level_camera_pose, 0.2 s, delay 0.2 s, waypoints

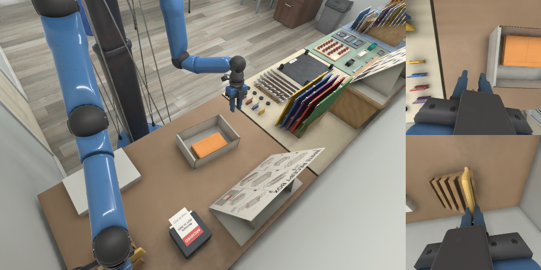R -198 754 50, -16 98 -13, 64 0 -77, 8. L 221 782 737, 13 95 -28, -90 0 -43, 28. Base. Camera 914, 6 81 58, 100 -7 0
R451688263484598487564500423008 L555696434513595472410500457028 B500500500

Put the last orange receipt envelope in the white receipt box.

R451680263484598487564500423000 B499500500
